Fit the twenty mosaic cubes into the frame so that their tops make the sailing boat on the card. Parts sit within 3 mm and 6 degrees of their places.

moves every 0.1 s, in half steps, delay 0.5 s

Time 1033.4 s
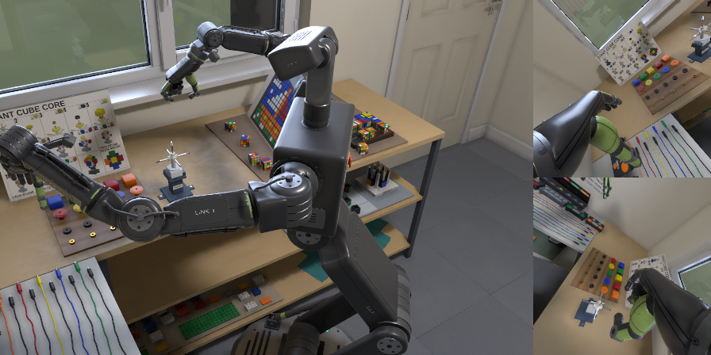C536 R438682603500600500407500463030t516516607i516578608m507544574r490540566l478539559e523655648 L366687491500600500549500413096t515512623i521394624m504394625r487393622l472396602e439670447

R526558609501530502500
R524560609503532501500
R523562608502532499500
R524566605500530500500
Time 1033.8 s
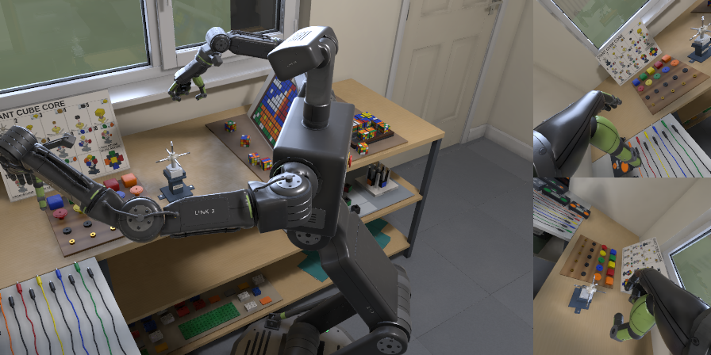C536 R442691621500600500402500479030t516516607i516578608m507544574r490540566l478539559e535661650 L366687491500600500549500413096t515512623i521394624m504394625r487393622l472396602e439670447

R524568605501532502500
R523568603503532501500
R525568602502532499500
R528570600501532502500
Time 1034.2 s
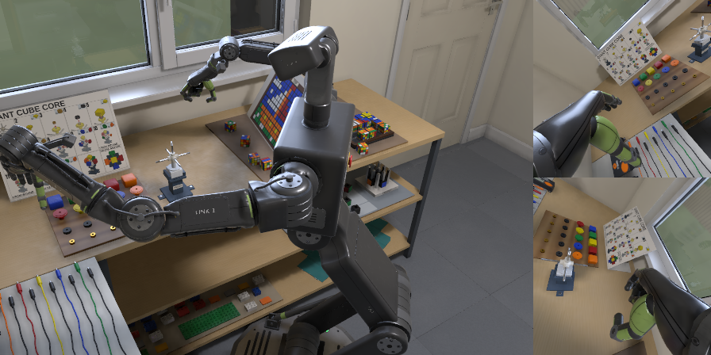C536 R447705646500600500400500504030t516516607i516578608m507544574r490540566l478539559e546667651 L366687492500600500549500413096t515512623i521394624m504394625r487393622l472396602e439670447

R534570598501532502500
R540570597501532502500
R545570594503532501500
R550570591502532499500
